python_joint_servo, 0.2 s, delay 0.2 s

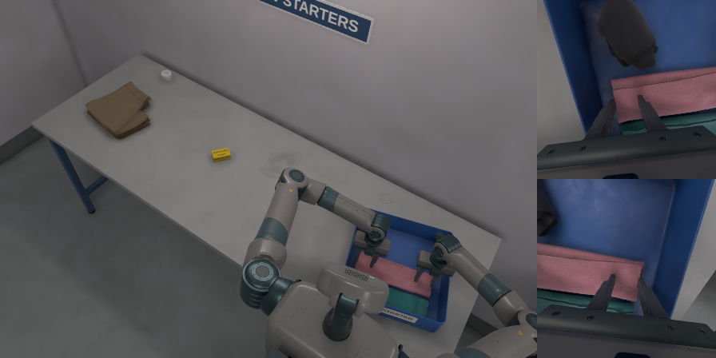R joints 75 32 -91 95 -104 82 -132, 618 -160 37, 0 0 -100, 27 -96 0, 50. L joints 80 24 -101 103 77 -77 96, 555 69 37, 0 0 -100, 27 -96 0, 51. Torso joints 760. Base. Camera -347 -59 1565, 52 35 -78, 58 -82 2
right.servo_j([1.302, 0.567, -1.588, 1.655, -1.818, 1.430, -2.305])
right.gripper.move(0.050)
left.servo_j([1.398, 0.427, -1.767, 1.798, 1.350, -1.347, 1.680])
left.gripper.move(0.051)
torso.move(0.760)
base.move(0.000, 0.000, 0.000)

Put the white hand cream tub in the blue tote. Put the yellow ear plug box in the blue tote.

right.servo_j([1.379, 0.594, -1.553, 1.707, -1.747, 1.502, -2.294])
right.gripper.move(0.067)
left.servo_j([1.487, 0.447, -1.732, 1.858, 1.437, -1.400, 1.696])
left.gripper.move(0.067)
